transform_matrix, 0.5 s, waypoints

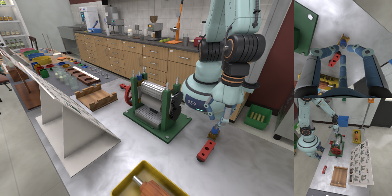R 288 195 87, -1 0 -100, -2 100 0, 25, tips 0 -20 146, 17 10 147, -18 11 146. Base. Camera 751 278 424, -61 -59 -52, -69 72 -1
matrix: -1.000 -0.020 -0.007 0.288 -0.020 1.000 -0.005 0.195 0.007 -0.004 -1.000 0.087; gripper: 0.025; thumb: 0.000 -0.020 0.146; index: 0.017 0.010 0.147; middle: -0.018 0.011 0.146
base: 0.000 0.000 0.000

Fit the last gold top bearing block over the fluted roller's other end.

matrix: -1.000 -0.022 -0.007 0.288 -0.022 1.000 -0.006 0.195 0.007 -0.006 -1.000 0.058; gripper: 0.007; thumb: 0.000 -0.012 0.146; index: 0.008 0.004 0.146; middle: -0.010 0.006 0.146
base: -0.001 -0.001 0.000
